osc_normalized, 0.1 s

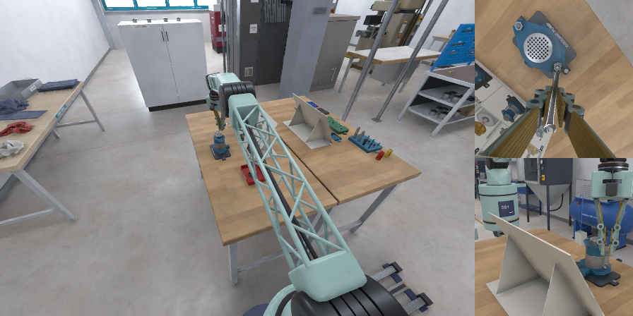R 1166 -91 150, 10 -10 -99, 78 63 2, 12. Camera 60 182 858, 70 -25 -67, -34 -94 0

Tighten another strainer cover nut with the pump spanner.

[-0.007, -0.004, 0.000, 0.007, 0.003, -0.037, 1.00]
